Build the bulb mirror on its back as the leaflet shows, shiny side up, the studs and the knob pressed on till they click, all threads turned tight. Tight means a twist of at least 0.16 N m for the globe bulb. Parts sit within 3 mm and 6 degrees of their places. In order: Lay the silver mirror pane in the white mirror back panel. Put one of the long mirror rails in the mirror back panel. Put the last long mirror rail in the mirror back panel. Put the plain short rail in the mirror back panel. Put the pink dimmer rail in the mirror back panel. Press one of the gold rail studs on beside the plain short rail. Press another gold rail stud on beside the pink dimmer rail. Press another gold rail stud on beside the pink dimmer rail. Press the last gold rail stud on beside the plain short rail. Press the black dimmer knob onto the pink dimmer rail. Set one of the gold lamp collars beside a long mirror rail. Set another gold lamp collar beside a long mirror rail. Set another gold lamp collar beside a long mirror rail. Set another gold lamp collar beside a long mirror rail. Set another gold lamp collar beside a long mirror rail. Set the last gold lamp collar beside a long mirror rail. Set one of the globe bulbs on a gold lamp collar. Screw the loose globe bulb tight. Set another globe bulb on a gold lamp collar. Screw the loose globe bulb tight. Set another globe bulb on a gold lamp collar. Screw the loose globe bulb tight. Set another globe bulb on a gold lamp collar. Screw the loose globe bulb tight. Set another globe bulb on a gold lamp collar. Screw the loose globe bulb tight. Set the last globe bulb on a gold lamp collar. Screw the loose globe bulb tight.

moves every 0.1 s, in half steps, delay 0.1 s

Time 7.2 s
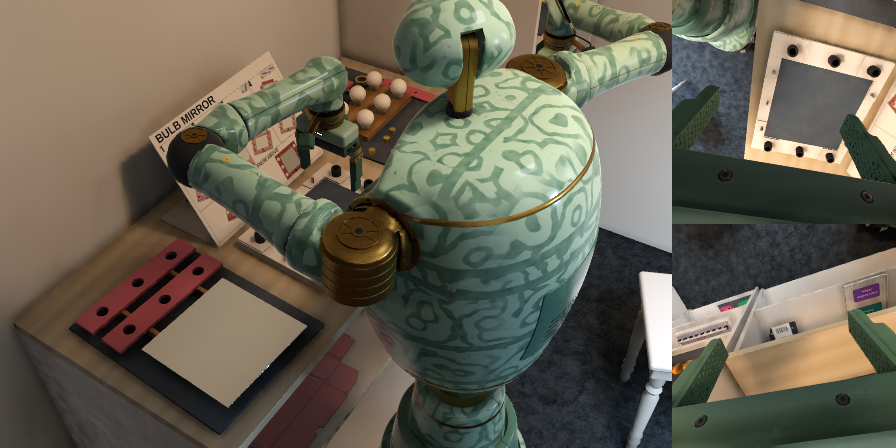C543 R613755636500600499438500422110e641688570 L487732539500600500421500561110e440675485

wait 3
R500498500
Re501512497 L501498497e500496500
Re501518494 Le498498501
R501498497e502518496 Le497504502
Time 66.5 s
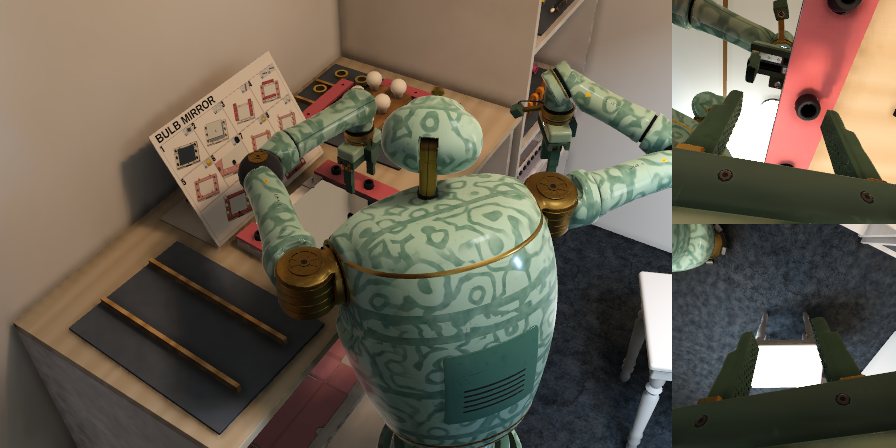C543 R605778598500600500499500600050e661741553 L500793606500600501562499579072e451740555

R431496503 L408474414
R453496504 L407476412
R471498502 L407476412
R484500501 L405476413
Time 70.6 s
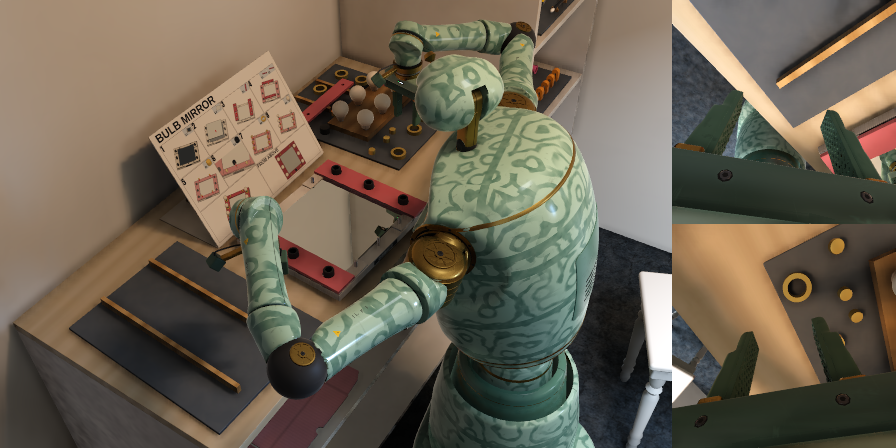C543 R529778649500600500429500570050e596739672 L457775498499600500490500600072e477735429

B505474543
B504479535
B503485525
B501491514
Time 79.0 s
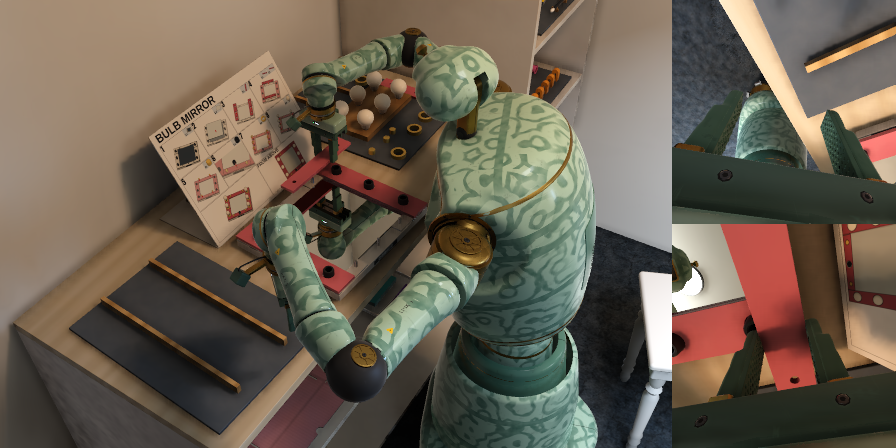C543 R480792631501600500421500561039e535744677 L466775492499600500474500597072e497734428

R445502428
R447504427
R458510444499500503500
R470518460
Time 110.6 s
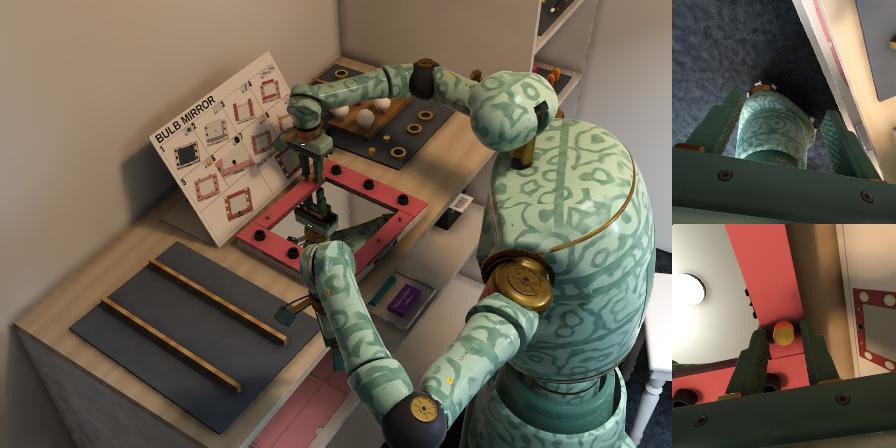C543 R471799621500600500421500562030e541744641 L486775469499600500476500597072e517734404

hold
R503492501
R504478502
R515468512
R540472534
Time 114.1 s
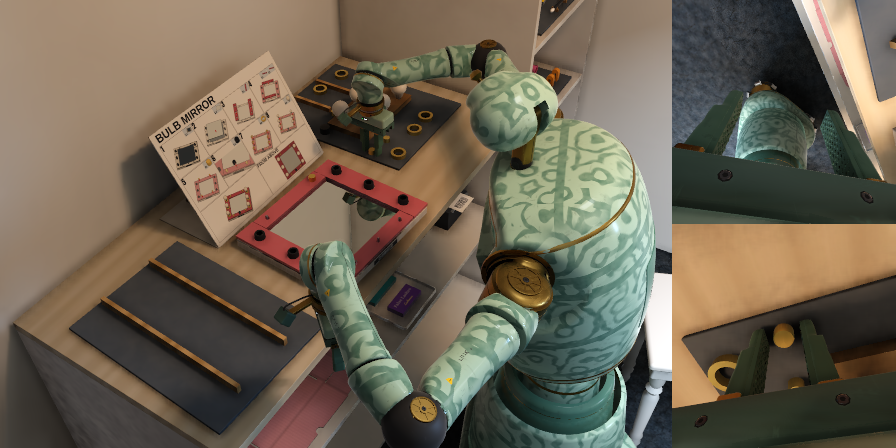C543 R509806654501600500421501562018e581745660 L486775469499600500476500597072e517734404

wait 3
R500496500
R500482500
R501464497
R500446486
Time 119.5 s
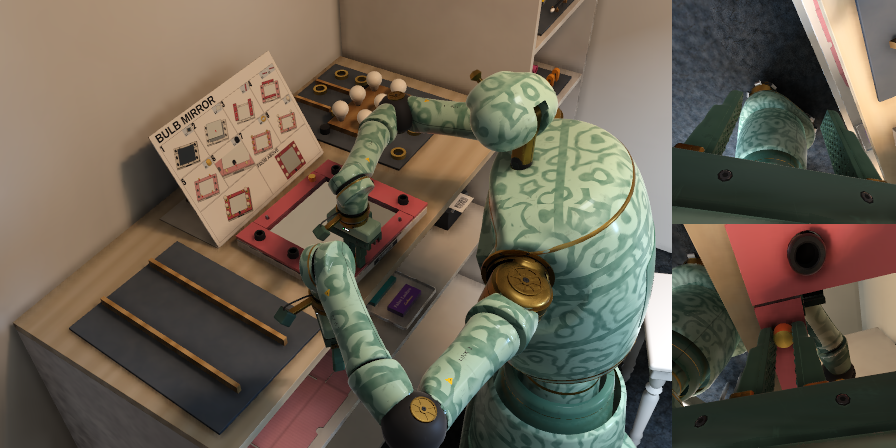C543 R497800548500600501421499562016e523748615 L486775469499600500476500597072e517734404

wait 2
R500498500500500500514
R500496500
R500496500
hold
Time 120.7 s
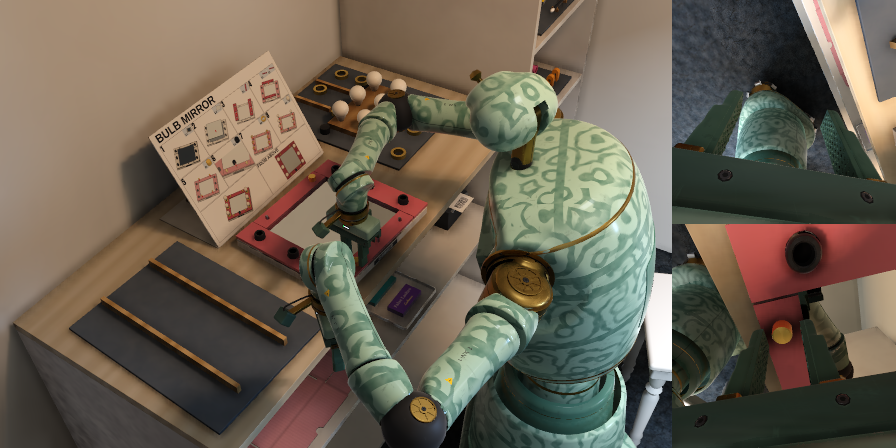C543 R497797548500600501421499562030e523747615 L486775468499600500476500597072e517734404

R519484594
R523492615499500498500
R526498623
R527500625
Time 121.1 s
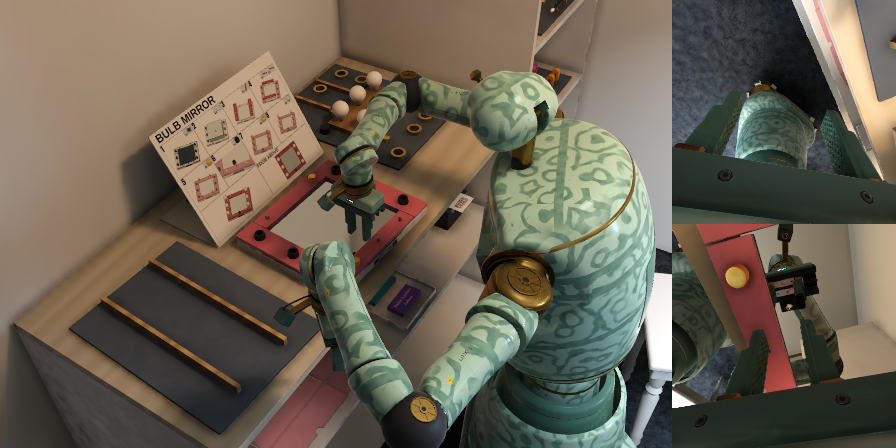C543 R500793566500600500421500562030e532743631 L486775469499600500476500597072e517734404

R526500628500500500500
R526498628
R526500628
R526500628
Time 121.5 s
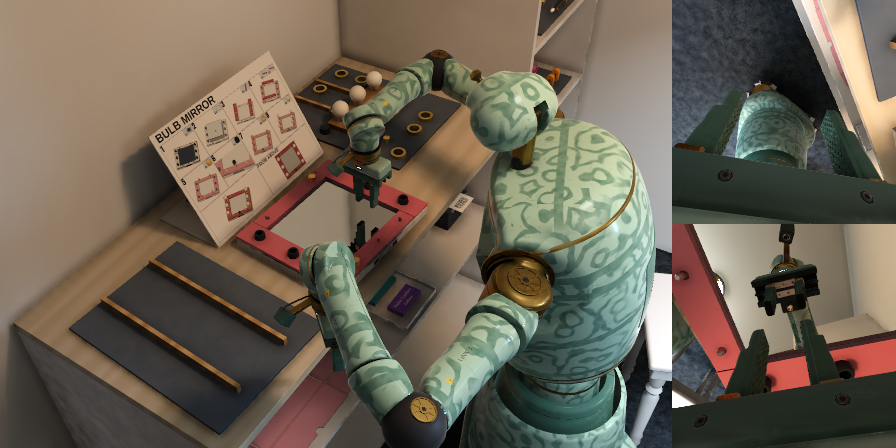C543 R505793593499600499421500562030e552742649 L486775469499600500476500597072e517734404

R526500628
R526498628
R526500628
R526500628
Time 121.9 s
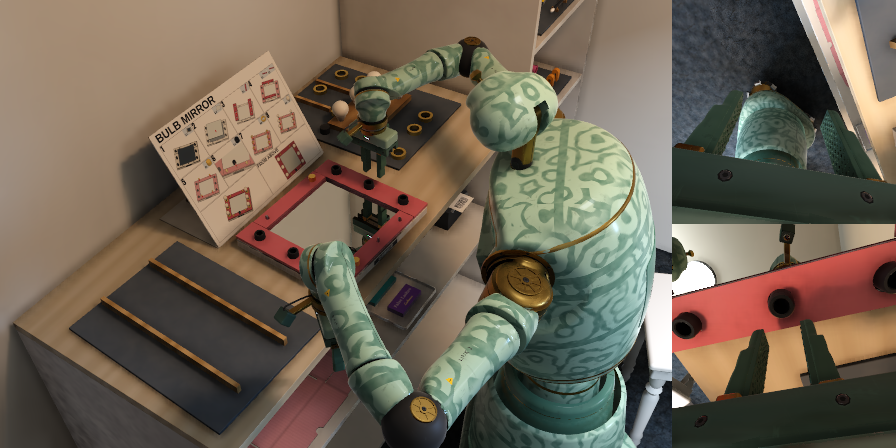C543 R510793619500600499421500562030e572740658 L486775469499600500476500597072e517734404

R526500628
R527500625
R524500617
R521498600501500502500
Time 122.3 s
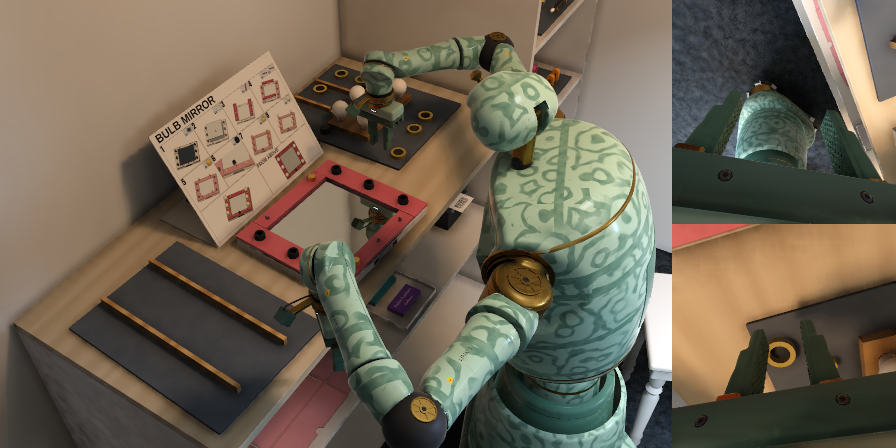C543 R515793646500600499421501562030e586740661 L486775469499600500476500597072e517734404

R517500576
R510500550
R507500533502500499500
R505498523
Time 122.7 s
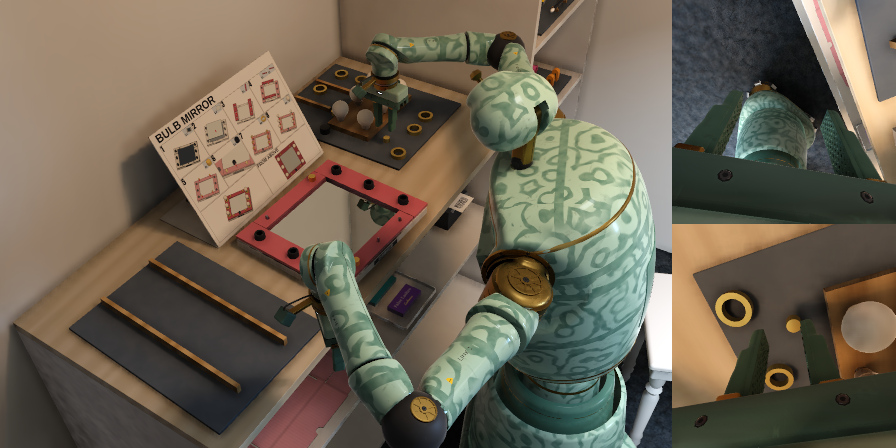C543 R518793663500600499421500562030e591740662 L486775469499600500476500597072e517734404

R504498514
R503500508
hold
hold
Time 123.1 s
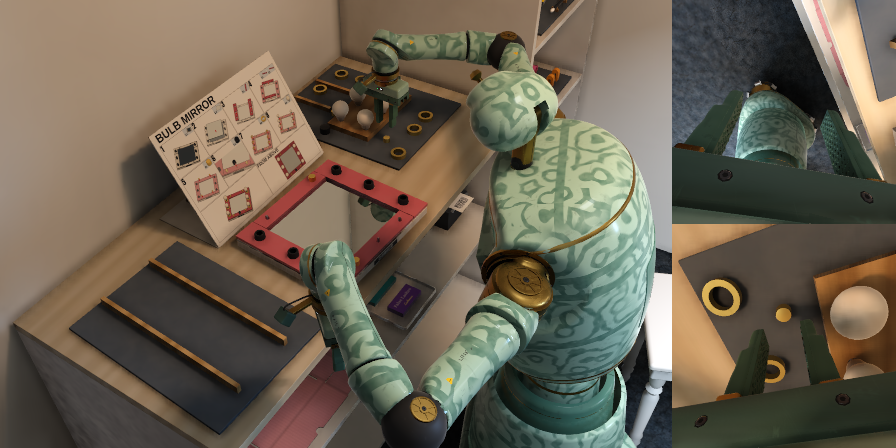C543 R519793666500600500421500562030e591740662 L486775469499600500476500597072e517734404

hold
R502512499
R501526497
R501538497
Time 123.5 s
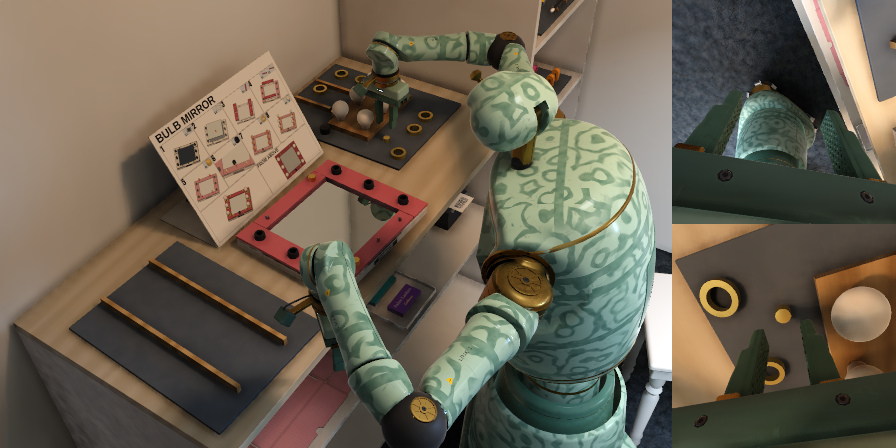C543 R519795666500600500421500562030e591741662 L486775469499600500476500597072e517734404

R502542499
R502540499
R502532499501500502500
R502522499
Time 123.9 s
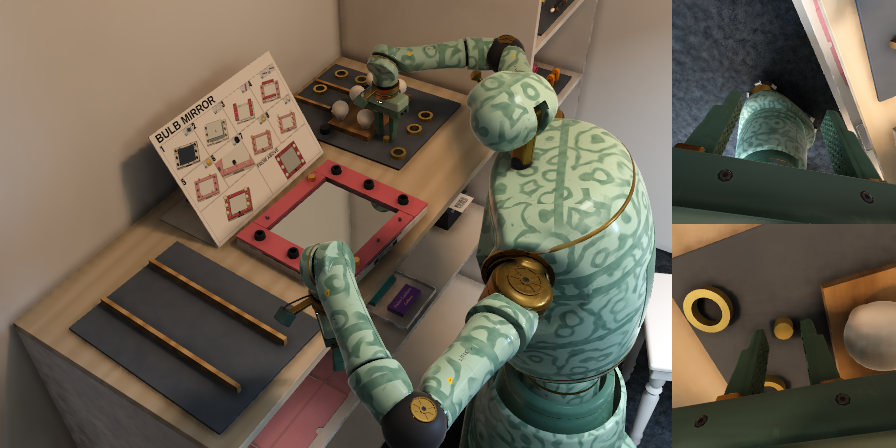C543 R519803666500600500421500562030e591743662 L486775469499600500476500597072e517734404

R503512501
hold
R500500500
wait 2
R500498500500500500470
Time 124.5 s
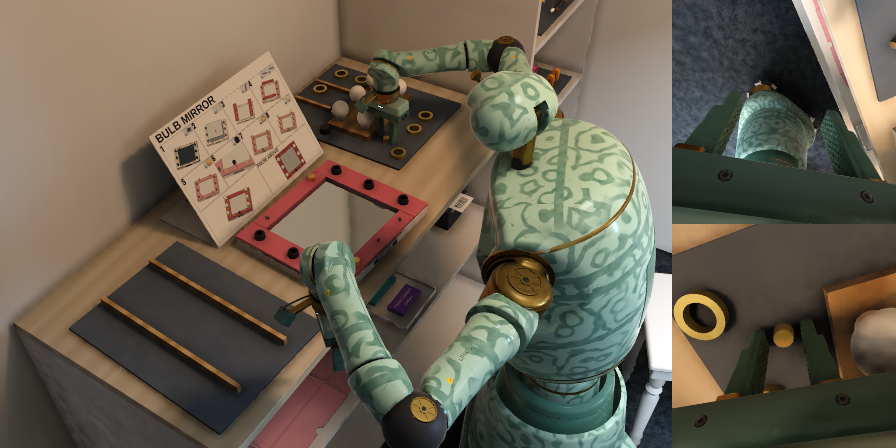C543 R519806666500600500421500562030e591744662 L486775469499600500476500597072e517734404

hold
hold
R502500499
hold
hold
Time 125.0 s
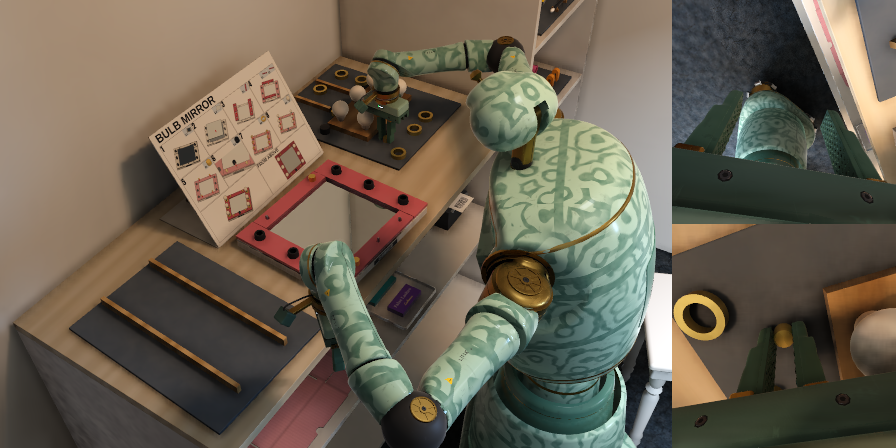C543 R519806666500600500421500562016e591744662 L486775469499600500476500597072e517734404

R502496499
R501480497
R501464487
R502462454
R503466418
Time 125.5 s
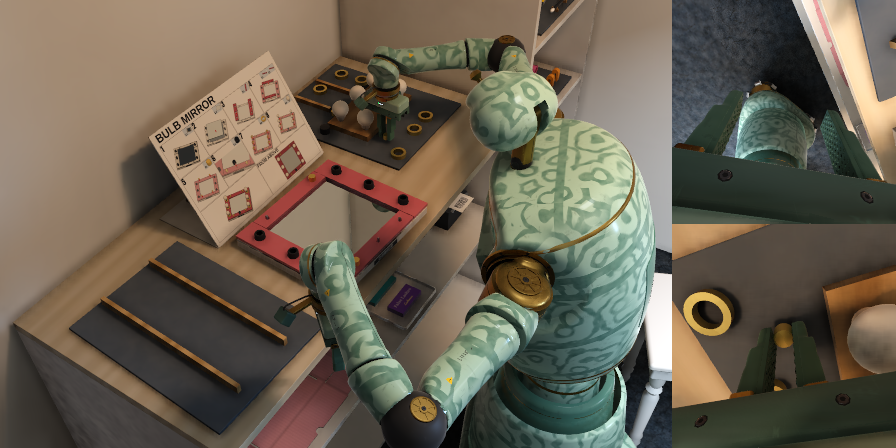C543 R519802665500600500421500562016e592743662 L486775469499600500476500597072e517734404

R502468390
R500472377
R501476374
R503478373
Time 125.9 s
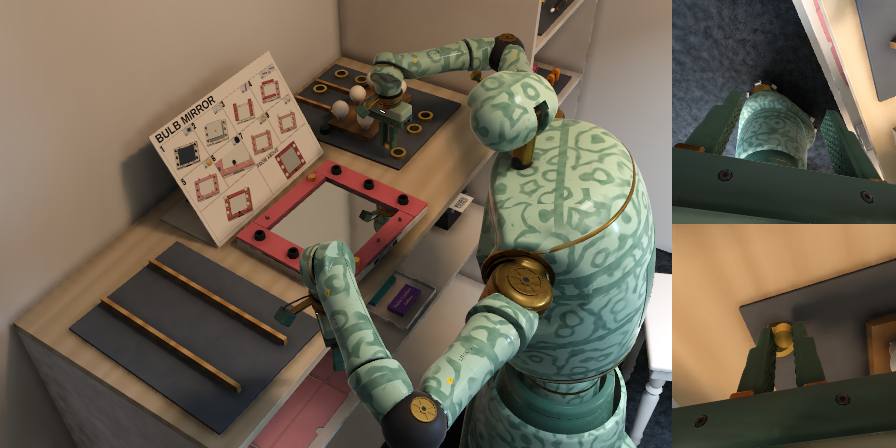C543 R520795644499600501421499562016e590742662 L486775469499600500476500597072e517734404

R503476373e444490493
R503476373
R501478386499500498500
R502482402
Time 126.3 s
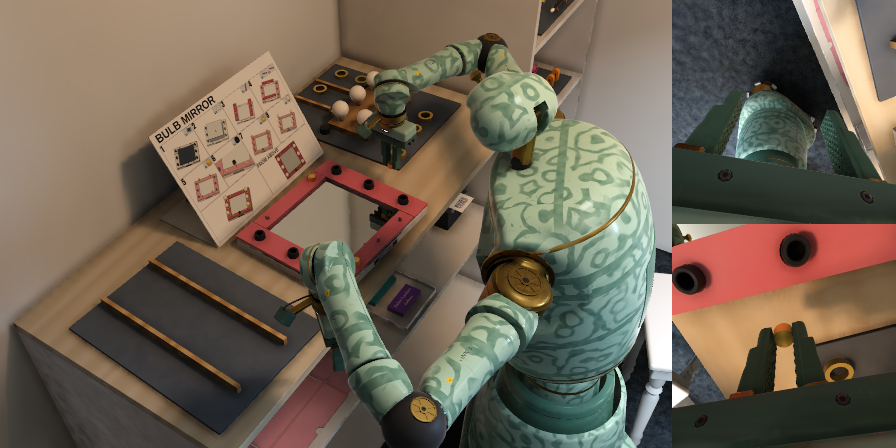C543 R520791617499600501421499562016e579740660 L486775469499600500476500597072e517734404

R502488428
R501492450
R502494470
R503496482
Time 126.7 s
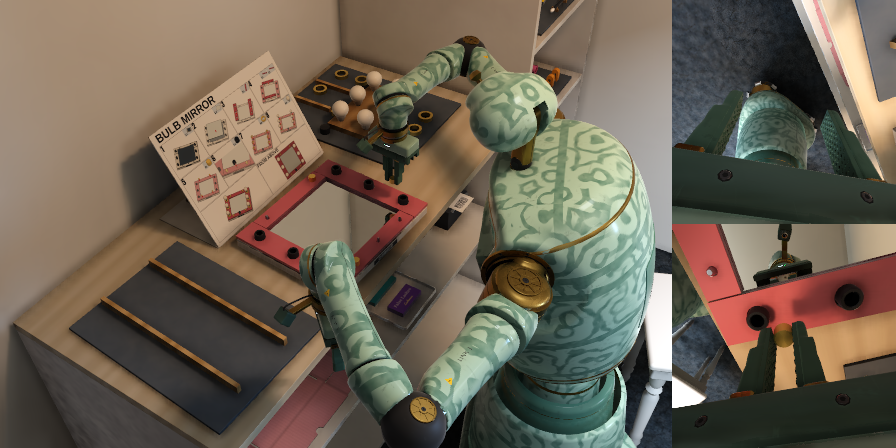C543 R521788601500600501421499562016e567739657 L486775469499600500476500597072e517734404

hold
R501498497
hold
hold
R503502482
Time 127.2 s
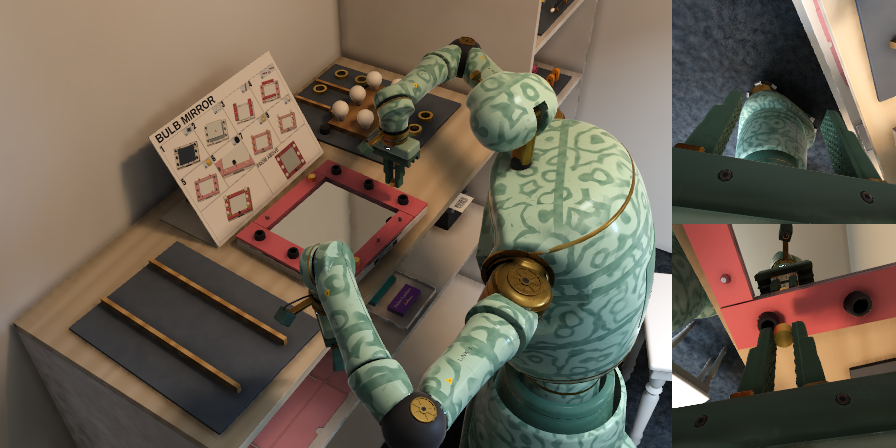C543 R521787599500600500421500562016e565739656 L486775469499600500476500597072e517734404

R504504462
R507506444
R509506435499500498500
R509508440
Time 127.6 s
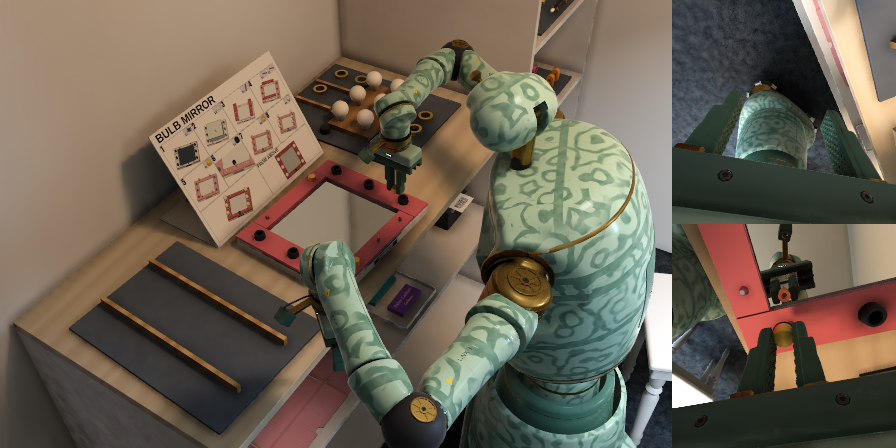C543 R522788592500600500421499562016e559740653 L486775469499600500476500597072e517734404

R507510451
R504512469
R503514489
R502516499
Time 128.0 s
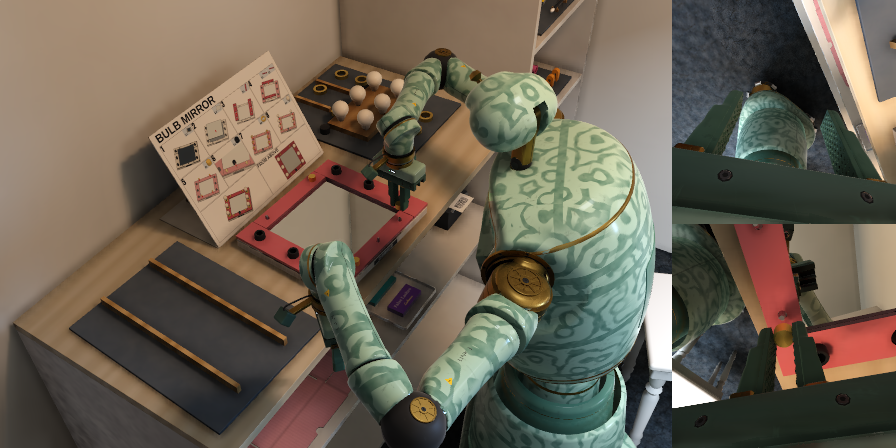C543 R523790582500600500421500562016e551742648 L486775468499600500476500597072e517734404

R501514502
R500514500
R500514500
R502514499
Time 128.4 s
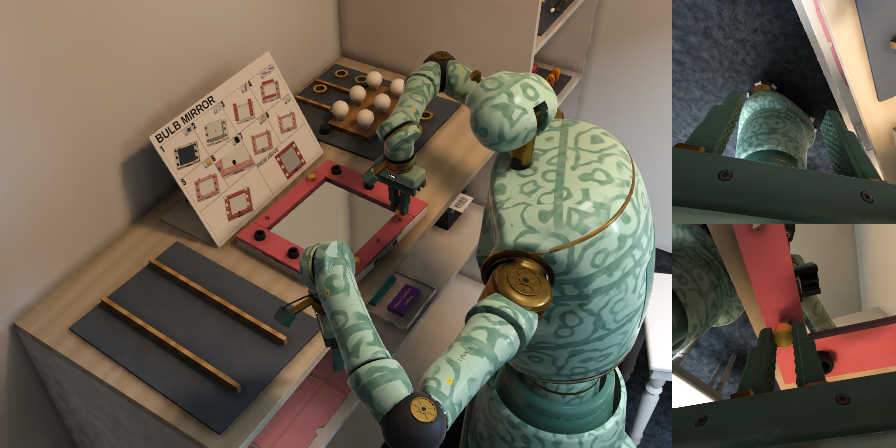C543 R523794581500600500421501562016e551744648 L486775469499600500476500597072e517734404

R502512499
R500514500
R501514502
R501516502
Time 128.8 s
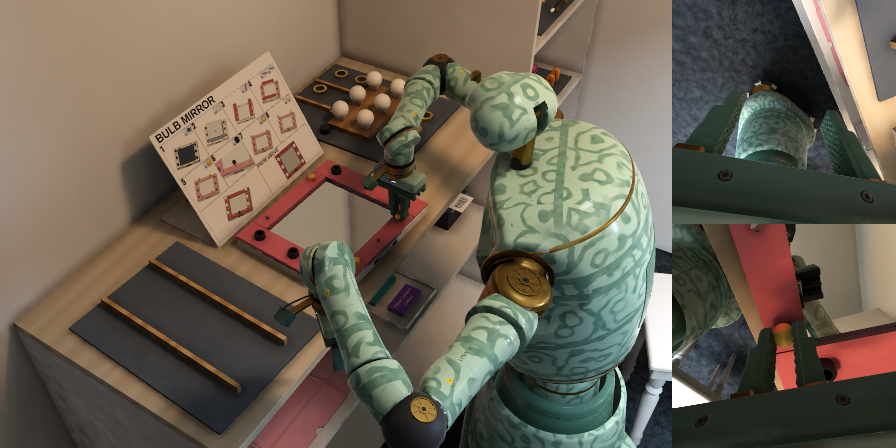C543 R523797581500600500421501562016e551746648 L486775468499600500476500597072e517734404

R502516499
R500516500
R500516500
R500516500
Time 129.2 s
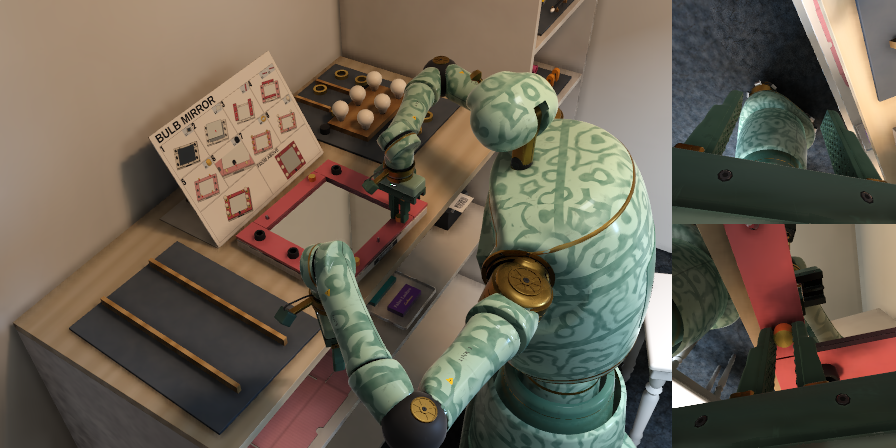C543 R523799581500600500421500562016e551747648 L487775468499600500476500597072e517734404

R500516500
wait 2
R500512500
R500510500
R500506500
R500502500
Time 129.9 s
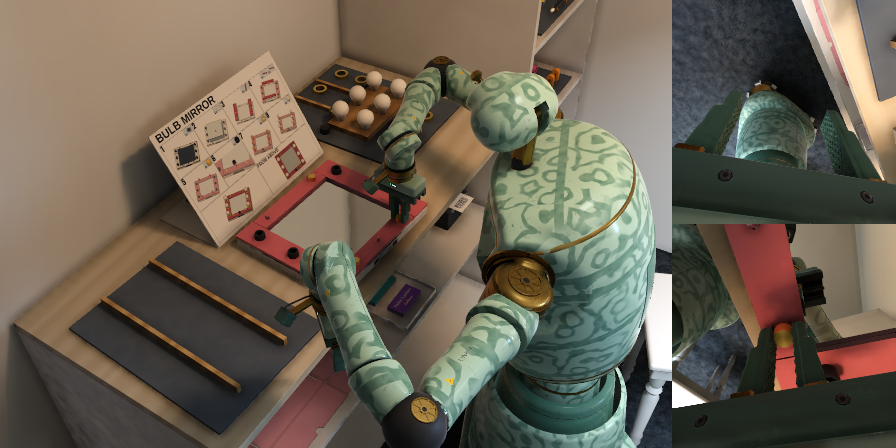C543 R523799581500600500421500562016e551747648 L487775468499600500476500597072e517734404

R500498500
R500496500
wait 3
R502498499
hold
hold
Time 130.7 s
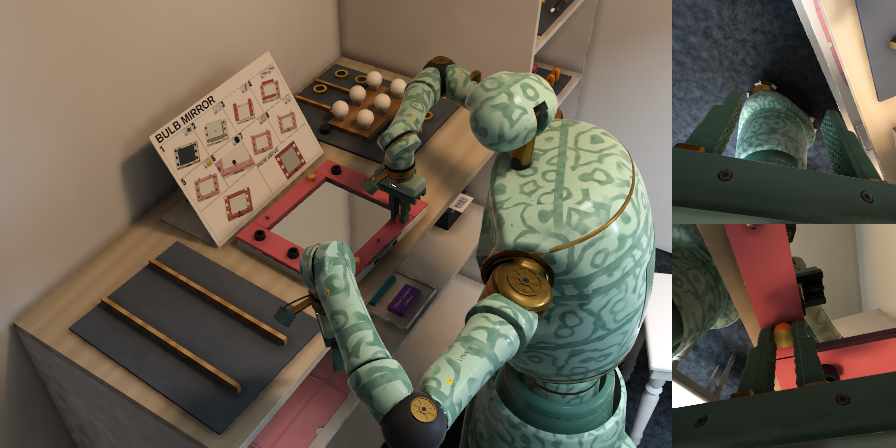C543 R523799581500600500421500562016e551747648 L486775469499600500476500597072e517734404

hold
R502498499500500500500
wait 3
R502498499500500500514
R500496500
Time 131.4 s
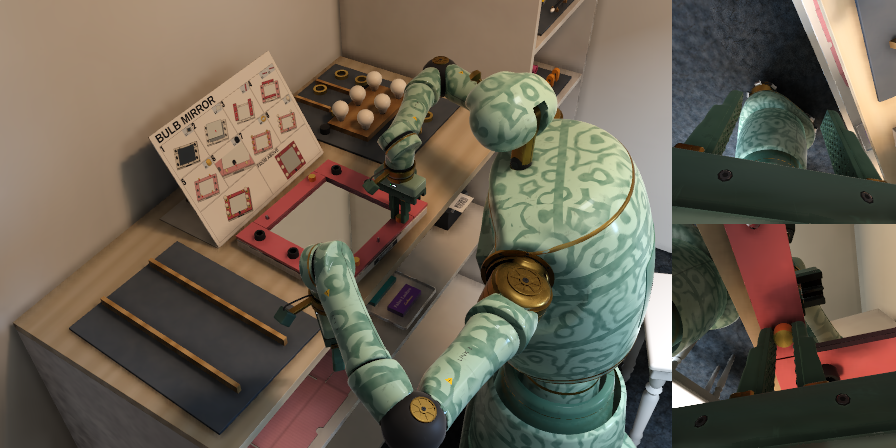C543 R523799581500600500421500562019e551747648 L486775469499600500476500597072e517734404

hold
R500498500499500498500
hold
hold
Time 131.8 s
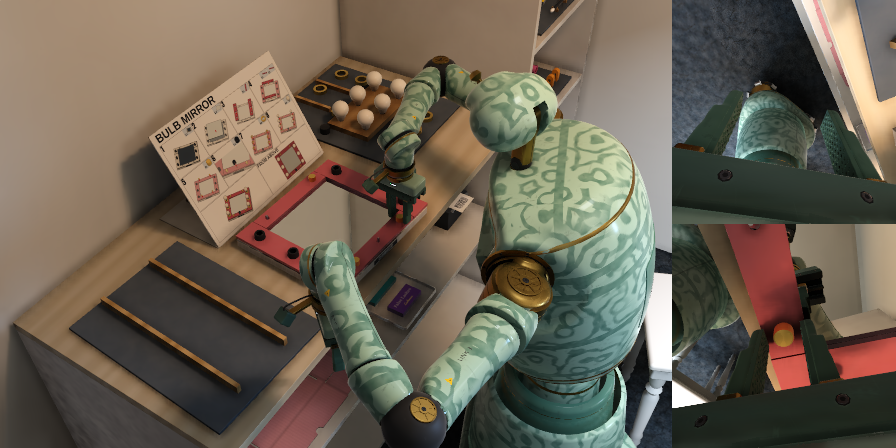C543 R523799581500600500421501562030e551747648 L486775469499600500476500597072e517734404

R500494500
R500478500
R502458499
R502434499
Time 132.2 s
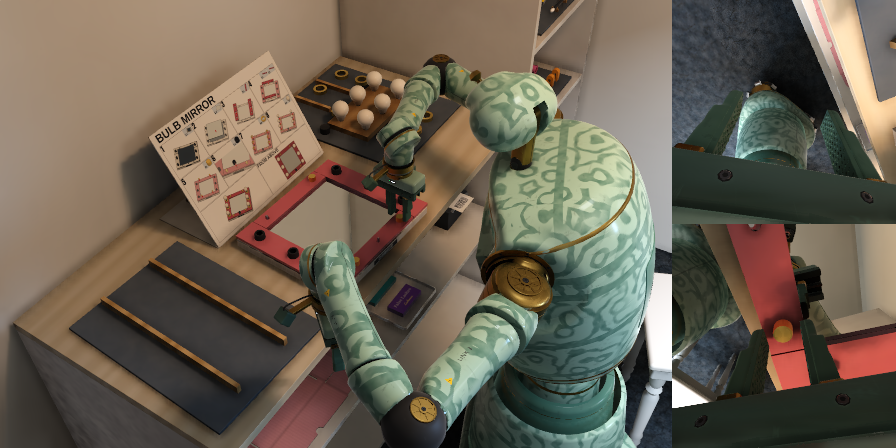C543 R523796581500600500421500562030e551746648 L486775469499600500476500597072e517734404

R502418499
R502426499
R502446499
R500464500
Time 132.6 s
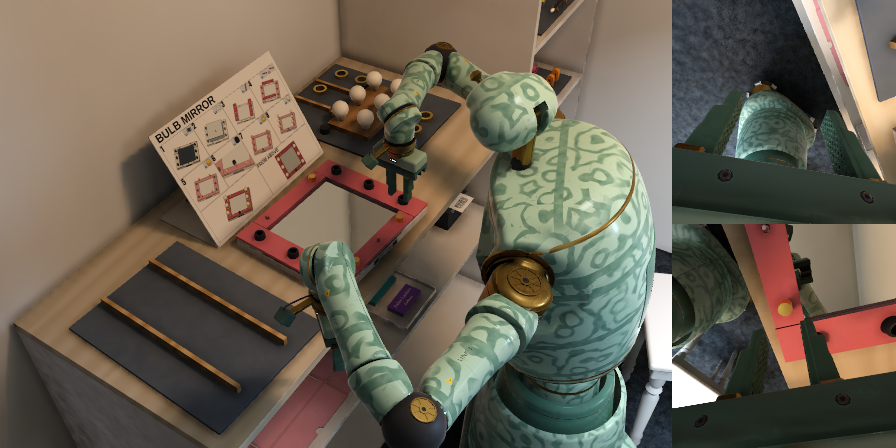C543 R523781581500600500421500562030e550737648 L486775468499600500476500597072e517734404

R500480500500500500500
hold
hold
hold
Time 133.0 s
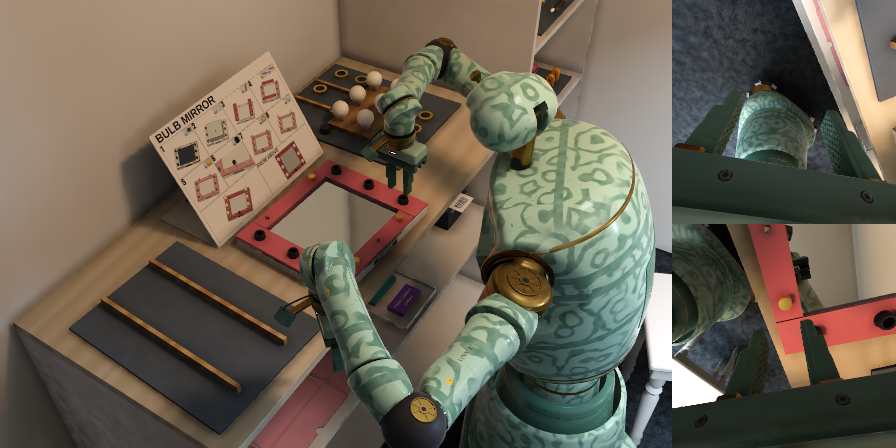C543 R523777581500600500421500562030e550735647 L486775469499600500476500597072e517734404

R502498499 B502498506
B506492521
B512484539
R499500503 B516480551
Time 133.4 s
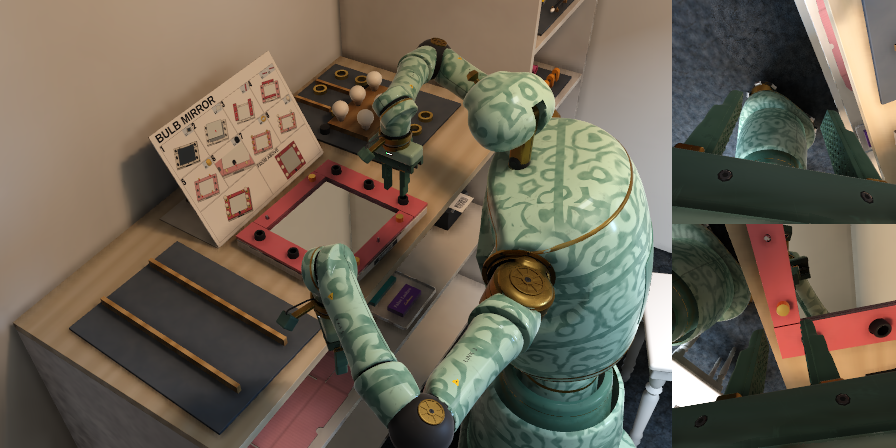C543 R520777580500600500419500558030e546734647 L488775466499600500472500596072e519734403

B518479554
B516481548
B510487534
hold
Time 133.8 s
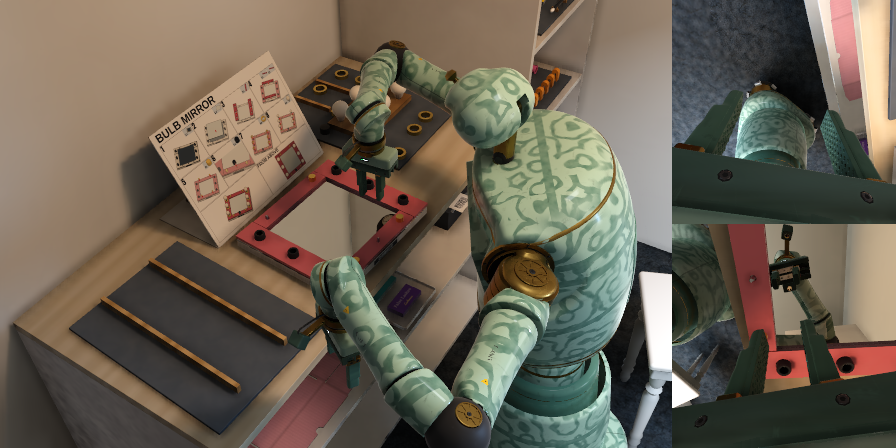C543 R506777576500600500411500546030e523734647 L491775459499600500458500591072e532734401

hold
hold
hold
hold
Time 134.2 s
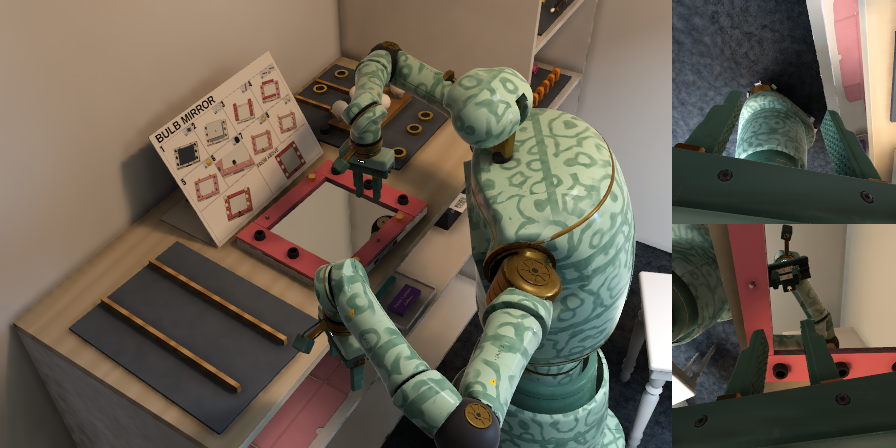C543 R505777576500600500411500545030e519734646 L492775458499600500457500590072e535734401

hold
R501498502
R497500518500504500500
R495502541500510500500
R490504570500518500500
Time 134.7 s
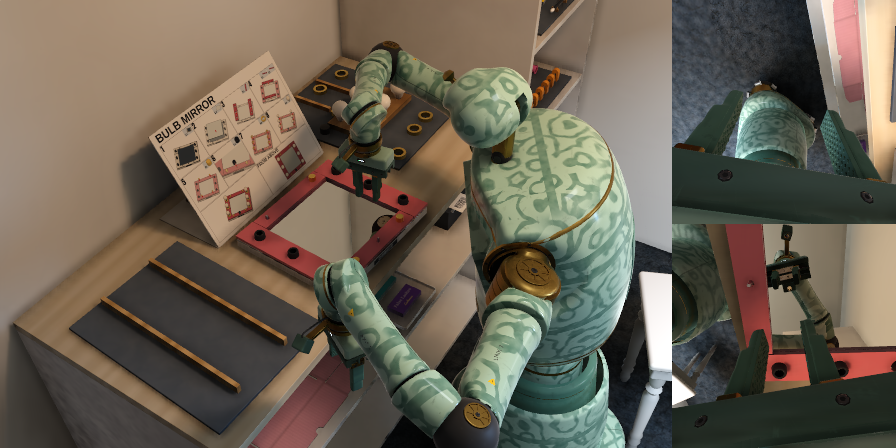C543 R505777577500600500411500546030e520734647 L492775458499600500457500590072e534734401

R486506594500526500500
R485508611500536500500
R482508622502544499500
R481508628503550501500
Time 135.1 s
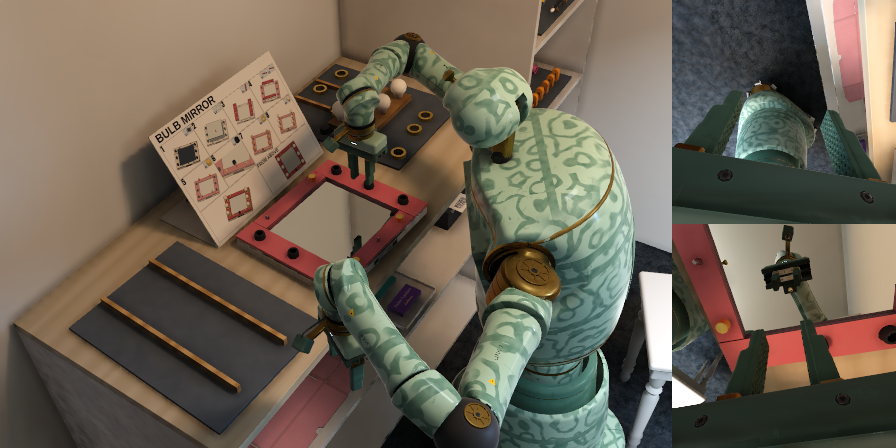C543 R502778595500600499421501562030e535736659 L492775458499600500457500590072e535734401

R480508629503556501500
R481508628503560501500
R481508628502560499500
R480508626502560499500
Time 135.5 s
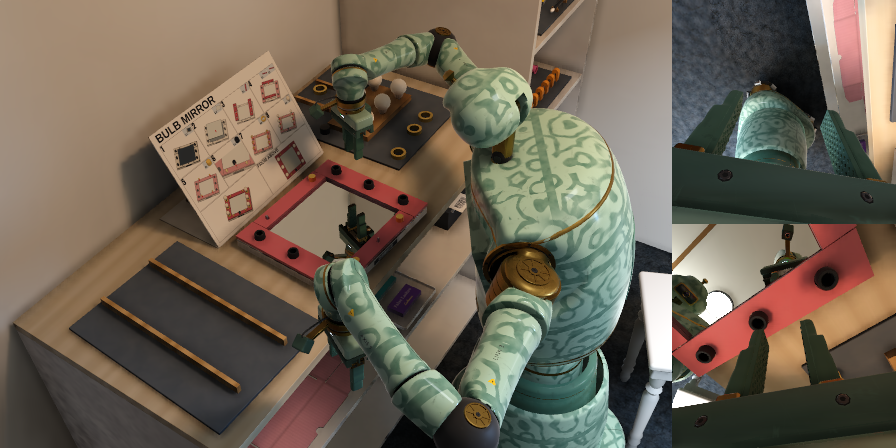C543 R497780622500600499451501587030e553738667 L492775458499600500457500590072e535734401

R480508626503562501500
R480508626503562501500
R481508628503562501500
R480508626503558501500
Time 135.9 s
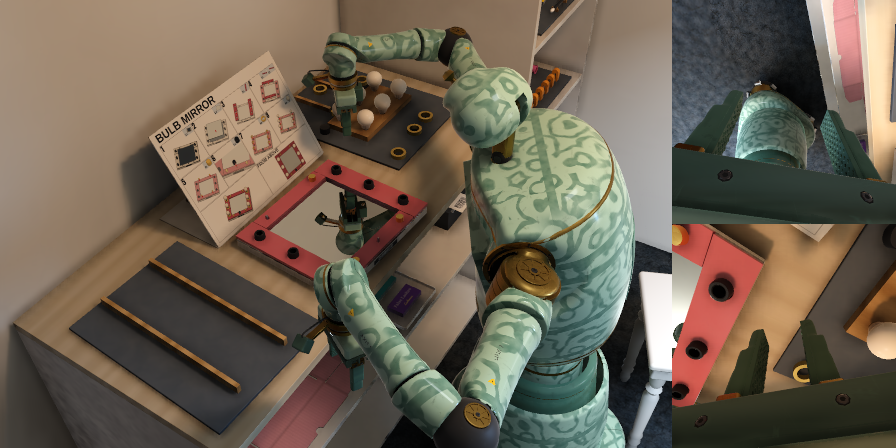C543 R493782649501600499494501600030e561740669 L492775458499600500457500590072e535734401

R480508626503554501500
R480508626503552501500
R479508624503548501500
R480512619501540502500
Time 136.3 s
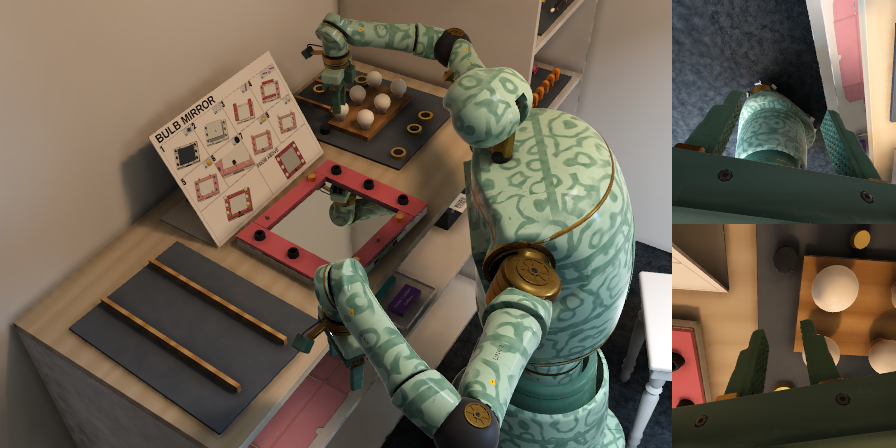C543 R488784676501600499534500594030e559740669 L492775458499600500457500590072e535734401

R482520606503530501500
R488532571503518501500
R494538535503508501500
R496532512
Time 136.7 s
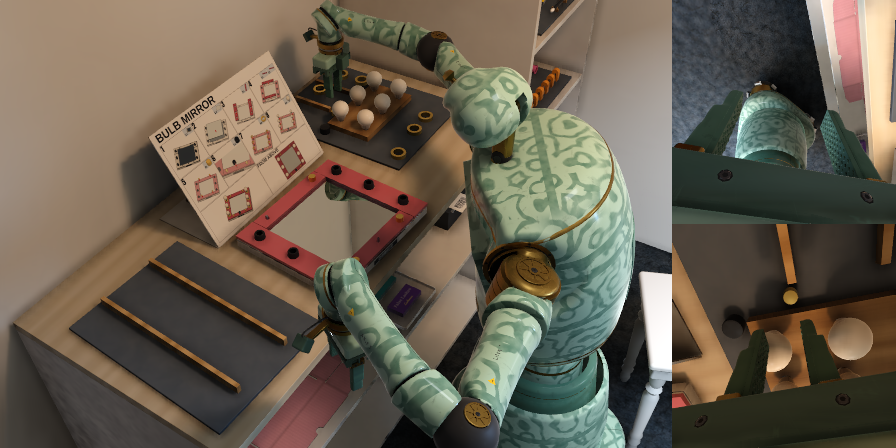C543 R485788697501600499555501584030e549741666 L492775458499600500457500590072e535734401

R497520502
hold
R500502500
hold
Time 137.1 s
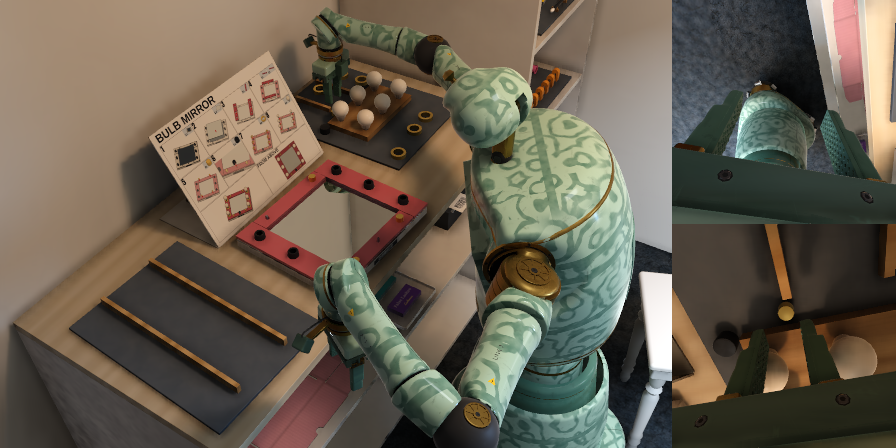C543 R484793699500600500556500583030e548743665 L492775458499600500457500590072e534734401

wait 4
R500498500
hold
hold
hold
R501512502
R502526503
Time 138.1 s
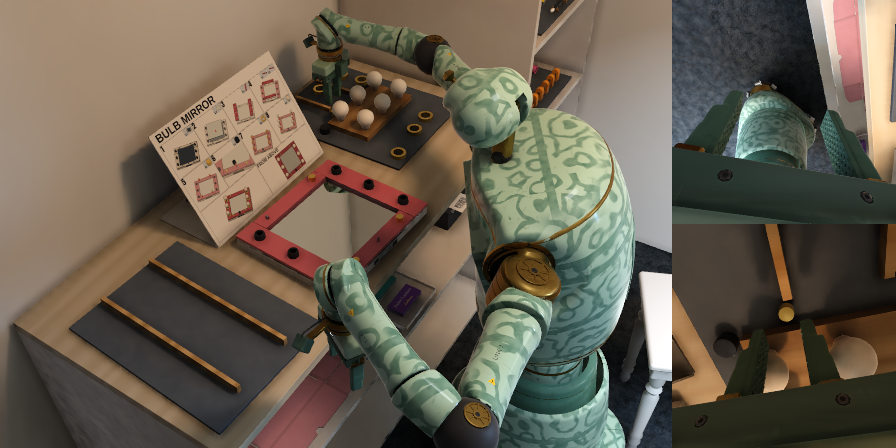C543 R484793699500600500556500583030e548743665 L492775458499600500457500590072e534734401

R502536503500502500500
R501540502
R503538501e503506501
R503532501
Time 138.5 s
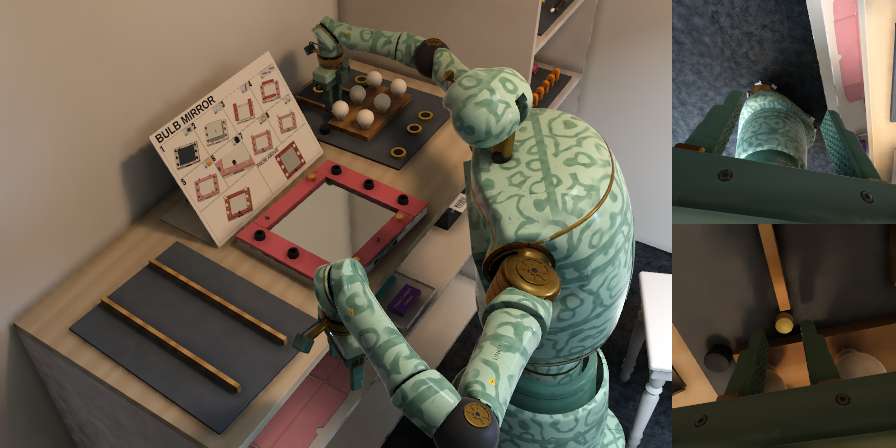C543 R484800699500600500556500583030e548745665 L492775458499600500457500590072e534734401

R501520502
R500512500
hold
hold
